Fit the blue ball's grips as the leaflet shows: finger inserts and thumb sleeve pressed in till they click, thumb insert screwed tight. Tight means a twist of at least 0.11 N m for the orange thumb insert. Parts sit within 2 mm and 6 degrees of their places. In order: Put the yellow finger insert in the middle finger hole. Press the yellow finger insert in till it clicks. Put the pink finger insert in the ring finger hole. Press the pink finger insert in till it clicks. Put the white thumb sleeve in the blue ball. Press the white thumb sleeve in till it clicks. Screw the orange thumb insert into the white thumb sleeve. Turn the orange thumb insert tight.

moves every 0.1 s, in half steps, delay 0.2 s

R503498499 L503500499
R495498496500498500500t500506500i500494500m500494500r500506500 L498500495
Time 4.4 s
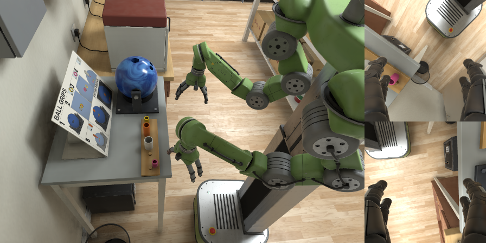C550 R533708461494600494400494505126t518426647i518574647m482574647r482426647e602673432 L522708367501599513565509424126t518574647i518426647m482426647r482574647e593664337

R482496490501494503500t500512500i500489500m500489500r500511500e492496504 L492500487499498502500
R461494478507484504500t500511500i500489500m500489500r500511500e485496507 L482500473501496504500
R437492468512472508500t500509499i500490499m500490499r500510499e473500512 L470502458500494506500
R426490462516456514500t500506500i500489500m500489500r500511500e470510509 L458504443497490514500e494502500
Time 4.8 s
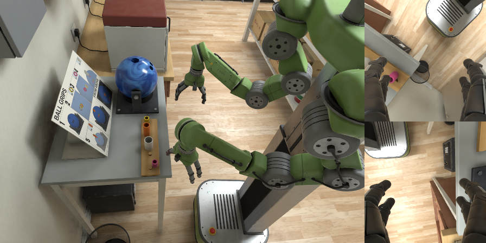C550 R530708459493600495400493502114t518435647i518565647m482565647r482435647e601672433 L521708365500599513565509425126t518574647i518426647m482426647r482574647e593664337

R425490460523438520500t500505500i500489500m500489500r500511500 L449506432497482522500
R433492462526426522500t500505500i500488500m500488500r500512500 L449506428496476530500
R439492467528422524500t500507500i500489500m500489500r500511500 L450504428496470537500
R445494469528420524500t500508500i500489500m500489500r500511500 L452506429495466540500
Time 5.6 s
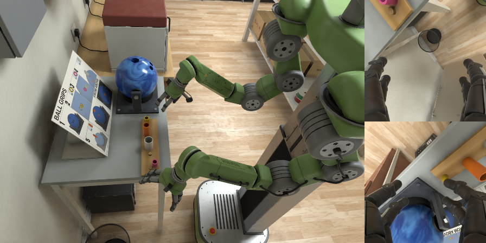C550 R500705445462592509449487415068t518454647i518538647m482538647r482462647e595677434 L498711336458591501578537449126t518574647i518426647m482426647r482574647e598673335

R422506463518450517500t500511500i500496500m500496500r500504500 L455506440496486518500
R438510472511466512500t500505500 L466504457497492509500
R461514485506480508500t500509498i500483496m500483496r500517496 L480500472498496506500
R483510494t500503500i500499500m500499500r500501500 L493498485
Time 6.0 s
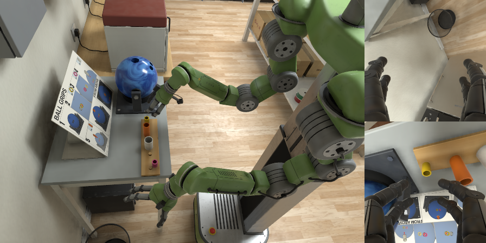C550 R483706437447585502492498400048t518466647i518530647m482530647r482470647e590679434 L487712322445583493577548459126t518574647i518426647m482426647r482574647e597677335

Rt500506500i500495499m500495499r500505499
Rt500501500i500507501m500507501r500493501
Rt500501501
R500500500t500499501
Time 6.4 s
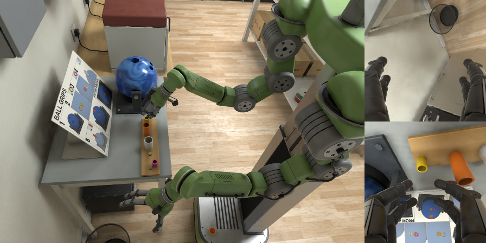C550 R479708435445584501498500400035t518472646i518523646m482523646r482477646e587680434 L485712319443582492577549460126t518574647i518426647m482426647r482574647e595677334

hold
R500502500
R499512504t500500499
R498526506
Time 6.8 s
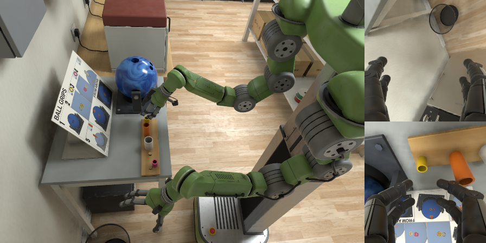C550 R479708435445584501498500400040t518472647i518528646m482528646r482472646e587680434 L485713319443582492577549460126t518574647i518426647m482426647r482574647e595677334

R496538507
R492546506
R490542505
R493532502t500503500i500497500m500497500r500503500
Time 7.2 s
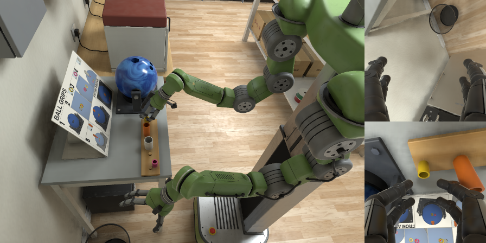C550 R478715436445584501498500400040t518472646i518528646m482528646r482472646e587681434 L485712319443582492577549460126t518574647i518426647m482426647r482574647e595677334

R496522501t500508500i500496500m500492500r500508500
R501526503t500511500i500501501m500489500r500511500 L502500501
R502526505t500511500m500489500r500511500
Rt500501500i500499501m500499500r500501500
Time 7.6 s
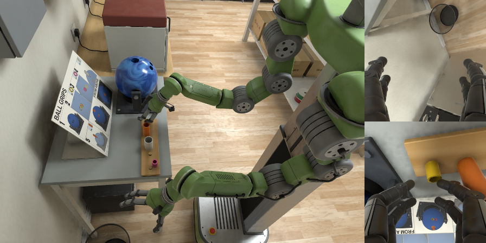C550 R475719436444583500498499400035t518477646i518528645m482523646r482477646e586682434 L485712319443582492577549460126t518574647i518426647m482426647r482574647e595677334

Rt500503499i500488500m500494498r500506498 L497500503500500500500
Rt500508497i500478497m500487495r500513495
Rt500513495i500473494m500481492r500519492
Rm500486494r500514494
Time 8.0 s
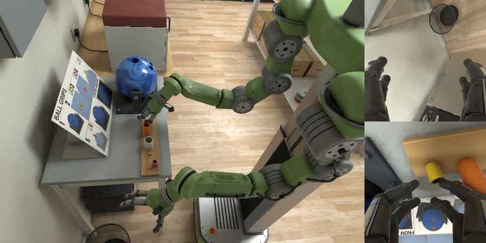C550 R475719436444583499498498400029t518484646i518529645m482515645r482485645e585682434 L485713319443582492577550460126t518574647i518426647m482426647r482574647e595677334

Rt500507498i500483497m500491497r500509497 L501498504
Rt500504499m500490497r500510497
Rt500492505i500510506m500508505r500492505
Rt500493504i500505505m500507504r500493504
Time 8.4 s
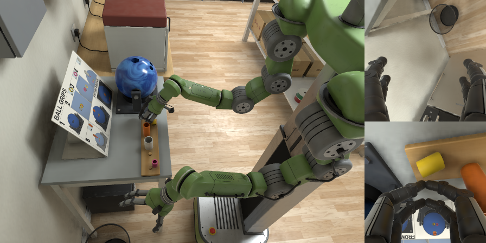C550 R475722437445584500498499400000t518495642i518507641m482506642r482494642e586682434 L484713319443582492577549460126t518574647i518426647m482426647r482574647e595677334

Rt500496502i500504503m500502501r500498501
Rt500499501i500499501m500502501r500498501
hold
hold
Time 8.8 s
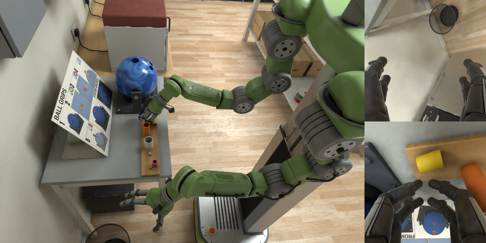C550 R476722437445584501498500400008t518489646i518513646m482511646r482489646e586682434 L485712319443582492577549460126t518574647i518426647m482426647r482574647e595677334

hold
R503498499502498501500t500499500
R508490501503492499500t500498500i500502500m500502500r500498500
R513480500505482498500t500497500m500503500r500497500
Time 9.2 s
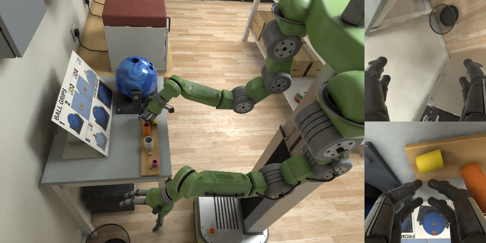C550 R476722437445584501498500400008t518488647i518512646m482512647r482488647e586682434 L484713319443582492577549460126t518574647i518426647m482426647r482574647e595677334

R518470502511466493500t500493500i500508500m500508500r500492500e495484502
R524468504515448488500t500488500i500513500m500512500r500488500e487478506 Le500494500
R524472504520432484500t500488500i500512500m500512500r500488500
R524478504523422482500i500508500
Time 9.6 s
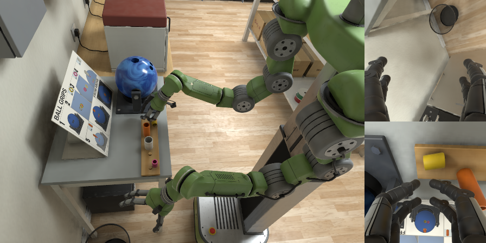C550 R479717437449586496518506402018t518482647i518517646m482517647r482483647e586681434 L485712319443582492577549460126t518574647i518426647m482426647r482574647e595676334

R520478505524418481500t500497500
R520482505525418481500
R520484503525418481500
R522486503525420481500
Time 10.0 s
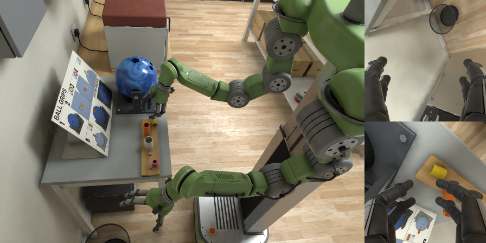C550 R484713438466593486571515431038t518473647i518527646m482527647r482473647e580676436 L485712319443582492577549460126t518574647i518426647m482426647r482574647e595676334

R524488504524418481500
R524490504524420481500
R515502505522428484500
R504512508520438486500
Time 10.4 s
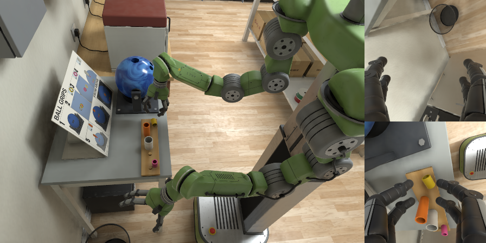C550 R489711439488599490599511488038t518473647i518527646m482527647r482473647e572668437 L485713319443582492577549460126t518574647i518426647m482426647r482574647e595676334

R492514506514456490500
R482510502508476494500
R487504500503490499500
R498500499
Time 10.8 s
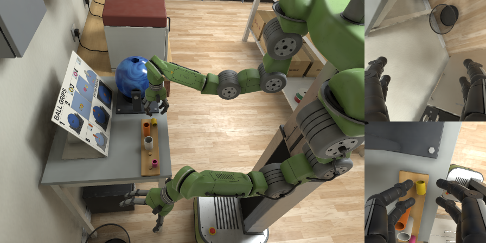C550 R489713440499600500596501529038t518473647i518527646m482527647r482473647e566663436 L485713319443582492577549460126t518574647i518426647m482426647r482574647e595676334

hold
hold
hold
hold
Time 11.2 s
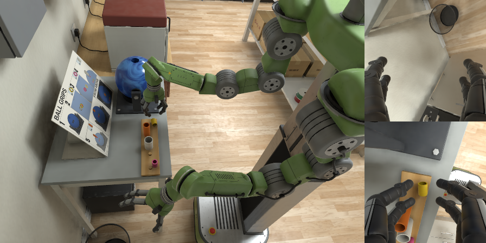C550 R488714440500600500595500531038t518473647i518527646m482527647r482473647e564663436 L485713319443582492577549460126t518574647i518426647m482426647r482574647e595676334

hold
R502498501
R504498501
hold
hold
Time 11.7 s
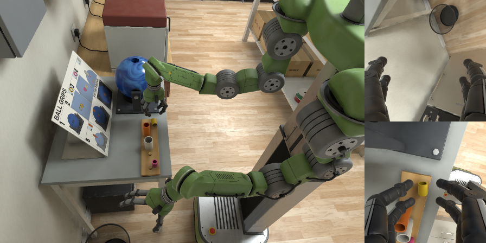C550 R488714440500600500595500531038t518473647i518527646m482527647r482473647e564663436 L484713319443582492577549460126t518574647i518426647m482426647r482574647e595676334

hold
R497510501
R492524504
R492532504501502498500e489502501 Le498502499
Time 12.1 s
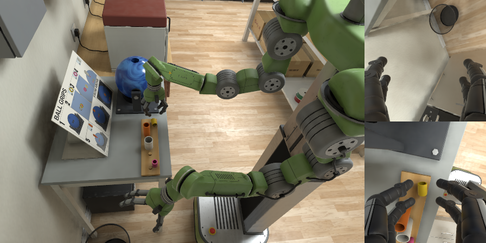C550 R488714440499600500595500531038t518473647i518527646m482527647r482473647e565663436 L485712319443582492577549460126t518574647i518426647m482426647r482574647e595676334

R495534502
R497534501
R499528502
R502522501
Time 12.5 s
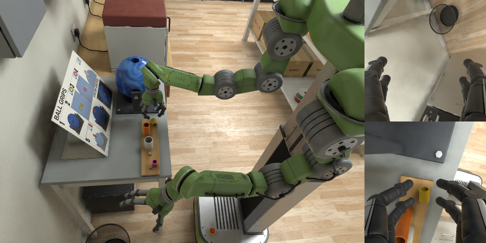C550 R486720441501600500595499530038t518473647i518527646m482527647r482473647e563664436 L485713319443582492577549460126t518574647i518426647m482426647r482574647e595676334

R502516501t500503500i500498500m500497500r500503500
R502510501t500509500i500492500m500491500r500509500
R502508501t500513500i500488500m500488500r500512500
Rt500512500i500488500m500488500r500512500
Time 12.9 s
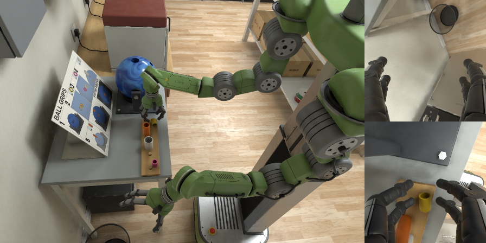C550 R486726441501600500595499530037t518473647i518527646m482527647r482473647e563666436 L485713319443582492577549460126t518574647i518426647m482426647r482574647e595676334

Rt500506500i500495500m500494500r500506500
Rt500503500i500495500m500500499r500500499
Rt500503498i500496498m500492497r500508497
Rt500507496i500490495m500485494r500515494
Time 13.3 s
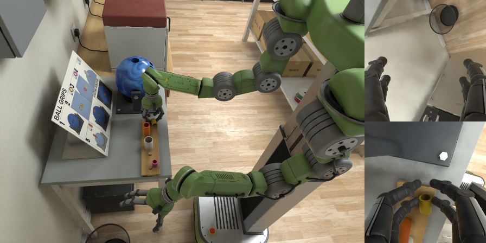C550 R486727441500600500595499530012t518487647i518515647m482518648r482482648e563666436 L485713319443582492577549460126t518574647i518426647m482426647r482574647e595676334

Rt500511494i500485492m500478491r500522491
Rt500510496i500486494m500477491r500523491
R503486499i500490496
R504470499500502500500t500500501i500499500m500487495r500513495
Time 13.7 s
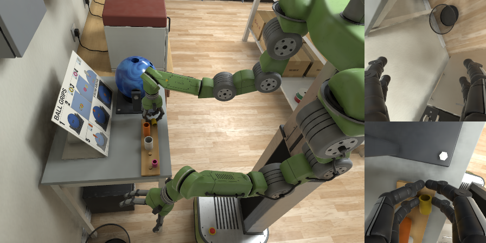C550 R486727441500600500595499530000t518494643i518506642m482517647r482483647e563666436 L485713319443582492577549460126t518574647i518426647m482426647r482574647e595676334

R520450498506506502500t500495502i500506503m500493498r500507498
R536432500512514502500i500506502
R542414512520524503500t500499500i500501501m500490497r500511497
R542406527528534505500t500507497i500491496m500482493r500518493
